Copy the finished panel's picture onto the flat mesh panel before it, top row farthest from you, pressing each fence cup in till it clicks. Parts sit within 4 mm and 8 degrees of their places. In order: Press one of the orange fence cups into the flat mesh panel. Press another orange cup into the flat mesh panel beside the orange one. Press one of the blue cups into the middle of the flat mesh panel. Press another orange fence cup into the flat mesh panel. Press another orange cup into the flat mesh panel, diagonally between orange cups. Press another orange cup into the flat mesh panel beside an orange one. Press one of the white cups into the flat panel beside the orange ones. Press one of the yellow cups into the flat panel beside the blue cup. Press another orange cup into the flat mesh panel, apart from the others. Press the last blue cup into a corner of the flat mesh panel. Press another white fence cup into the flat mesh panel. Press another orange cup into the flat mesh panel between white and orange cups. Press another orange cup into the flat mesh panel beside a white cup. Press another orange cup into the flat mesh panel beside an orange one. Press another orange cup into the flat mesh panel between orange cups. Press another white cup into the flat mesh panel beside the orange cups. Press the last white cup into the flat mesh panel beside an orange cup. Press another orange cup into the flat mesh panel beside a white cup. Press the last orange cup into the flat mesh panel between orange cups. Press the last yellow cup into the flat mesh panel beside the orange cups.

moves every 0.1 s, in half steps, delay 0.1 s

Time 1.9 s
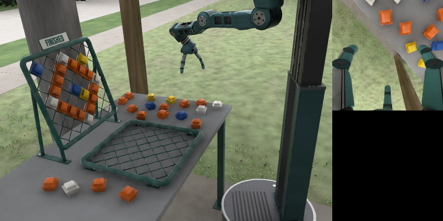C526 R525649704500600500401500511148t500416653i573542653m427542653e550571659

hold
R500506500
R500518500e500520500
R500536500e500536500
R500550500e500550500
R500556500e501562498
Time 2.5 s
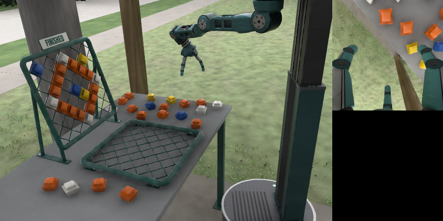C526 R526656704500600500401500511148t500416653i573542653m427542653e550578659

R500550500e501556498
R498540501e500544500
R500530500e498524501
R499518498e499508502
hold
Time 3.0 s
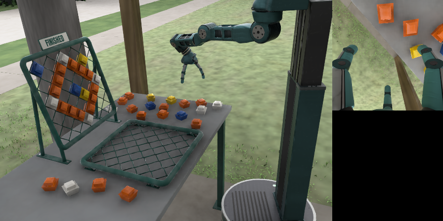C526 R526666704500600500401500511148t500416653i573542653m427542653e550588659

hold
hold
hold
R494506500500492500500t500502500i499499500m501499500
R485512498500484500500t500507500i494497500m506497500
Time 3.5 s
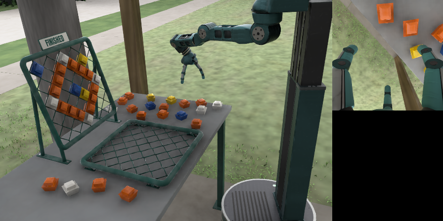C526 R525666703500600500401500510148t500416653i573542653m427542653e550588659

R477520492500474500500t500512500i490494500m510494500
R473522491500468500500t500511500i490494500m510494500
R474522488500468500500t500508500i491495500m509495500e495574472
R477520485500470500500t500505500i491495500m509495500e500592469
R480520480500470500500t500504500i491495500m509495500
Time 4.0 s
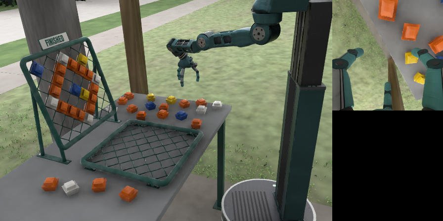C526 R519671701500600500401500486121t500431653i559534653m441534653e548598654

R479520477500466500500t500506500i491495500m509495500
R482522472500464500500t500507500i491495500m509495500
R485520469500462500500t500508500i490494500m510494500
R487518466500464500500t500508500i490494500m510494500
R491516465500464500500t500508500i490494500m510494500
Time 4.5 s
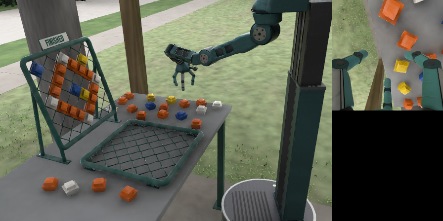C526 R515676694500600499410500456092t500441653i545526653m455526653e549617645

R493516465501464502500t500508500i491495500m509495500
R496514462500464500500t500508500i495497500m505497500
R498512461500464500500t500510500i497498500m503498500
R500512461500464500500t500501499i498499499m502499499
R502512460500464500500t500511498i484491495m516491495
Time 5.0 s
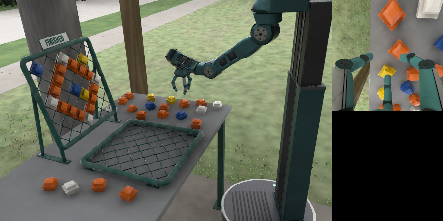C526 R514680684500600500432500427068t500454653i535520653m465520653e554634633

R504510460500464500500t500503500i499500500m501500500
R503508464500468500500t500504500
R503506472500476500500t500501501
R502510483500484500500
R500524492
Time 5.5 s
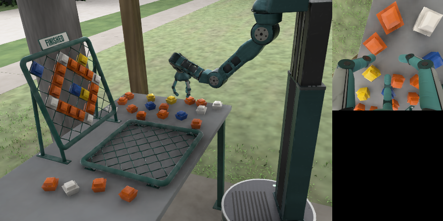C526 R514682676500600500452500412062t500460653i534520653m466520653e559642626

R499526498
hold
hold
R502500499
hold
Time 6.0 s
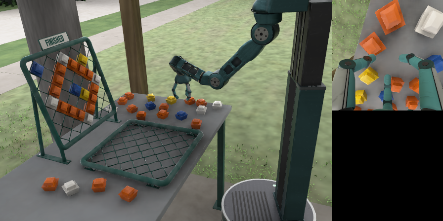C526 R514685675500600500453500412062t500460653i534520653m466520653e560643625

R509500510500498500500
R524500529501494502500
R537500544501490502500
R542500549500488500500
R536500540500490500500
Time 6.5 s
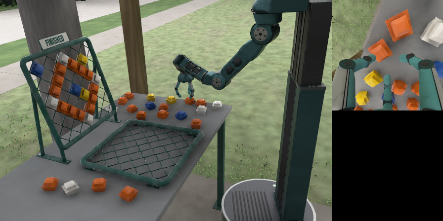C526 R521685683500600500458500409062t500460653i534520653m466520653e564645628

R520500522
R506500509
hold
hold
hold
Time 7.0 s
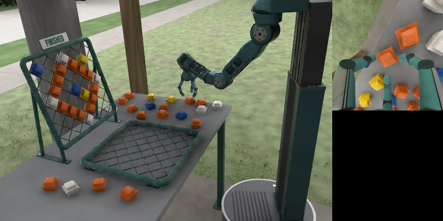C526 R523685686500600500460500408062t500460653i534520653m466520653e566645630

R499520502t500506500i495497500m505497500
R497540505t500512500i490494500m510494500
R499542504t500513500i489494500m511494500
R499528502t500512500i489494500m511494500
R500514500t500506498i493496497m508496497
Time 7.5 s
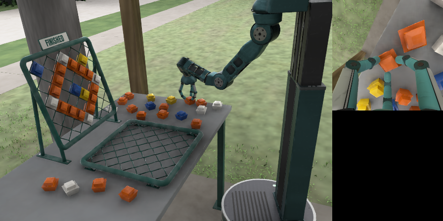C526 R523692687500600500460500408041t500472653i525515653m474515653e566645629

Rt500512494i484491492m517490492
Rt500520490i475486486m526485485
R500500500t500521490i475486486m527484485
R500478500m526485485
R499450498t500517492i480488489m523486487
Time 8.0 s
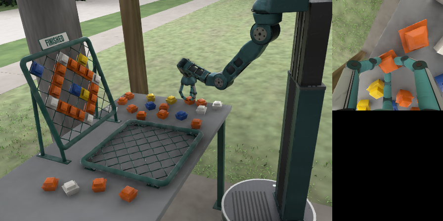C526 R523691687500600500460500408036t500474652i522513651m476514652e566646629

R499432496t500513495i484491493m519489491
R497432488500498500500
R492450469499492498500m518489491
R488472445499484498500t500514494m518489491
R482490418500478500500t500515493i483490491m520488490
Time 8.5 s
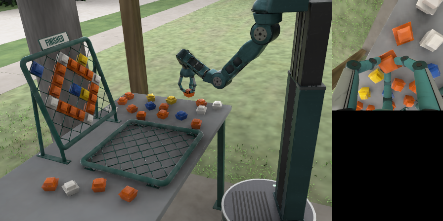C526 R522678683500600500463500407037t500474652i522513652m476514652e564644629

R478498400500472500500t500514494i484491492m518489491
R475502391500470500500m518488491
R476500393500470500500m518488491
R476500393498472499500t500516493i482490491m521487489
R474500393498472499500t500518492i479488489m523485487
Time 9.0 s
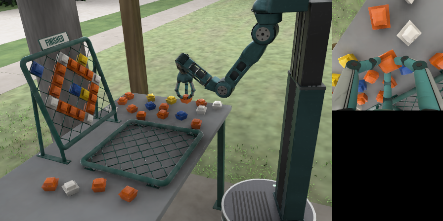C526 R516677657500600501488501401037t500474652i522513652m476514652e566651615

R474502393498470501500t500520491i477487487m526484485
R476500393500470500500t500517493i480489490m523485488
R476500393500470500500t500514495i485491493m518488491
R476500393498470501500m518488491
R476502393498470501500t500516493i482490491m521486489
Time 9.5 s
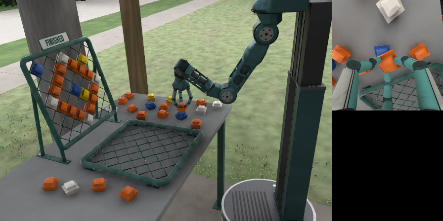C526 R509677628500600501514501401037t500473652i522513651m476514652e568654603

R476502393498472501500t500515494i483491492m519487490
R474500393500472500500t500514494i485491493m518488491
R474500393499470498500m518487491
R476500393498470499500m518487491
R476500393498470501500t500515494i483491492m519487490
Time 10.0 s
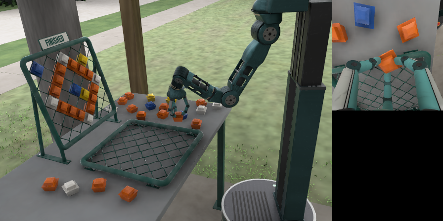C526 R503678601501600501540501408037t500474652i522513652m476514652e567654591

R476500393498470501500t500514495i484491493m518487491
R474500393498470501500m518487491
R474498393498472501500t500516493i482490491m520486489
R476500395498472501500t500515494i483491492m519486490
R477500398498472501500t500514494i484491493m517487491
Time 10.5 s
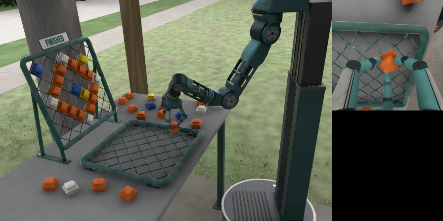C526 R496677572500600501562500422037t500474652i522513652m476514652e563650580

R478500409500474500500t500515494i483491492m519486490
R482504426501480502500t500514495i484491493m517487491
R488510447499486502500m517487491
R495516472m517486491
R498516492t500514494m517486491
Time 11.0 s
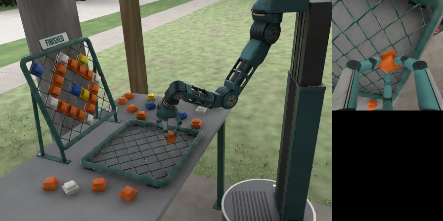C526 R492679553500600501576501435037t500473652i522513652m476514652e560645570

R501512502m517486491
Rm517486491
Rm517486491
Rm517486491
R500504500m517486491
R502520499m517486491
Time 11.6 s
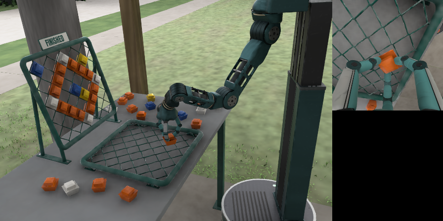C526 R492681553500600500576500435037t500474652i522513652m476514652e560646570

R504540501m517486491
R504548501m517486491
R502548499m517486491
R500548500m517485491
R500546500i485491493m517485490
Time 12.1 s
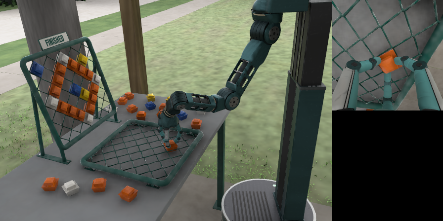C526 R493691553500600500576500435037t500474652i522513652m476514652e563648572

R501536502i483490492m518489492
R501536502t500516493i481489490m521488490
R501518502t500518492i478487489m523487488
R501496502t500520491i476486487m526485486
R501492502
